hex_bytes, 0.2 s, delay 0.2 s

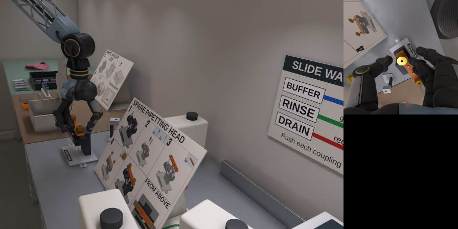R -291 437 933, -1 100 0, -100 -1 10, 42, tips 0 -34 176, 30 47 178, 0 31 177, -30 47 178. Camera 592, 3 37 93, 100 -8 0

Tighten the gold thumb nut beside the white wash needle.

7FA8027F580180537EBB6800800800800800800800800800800800800
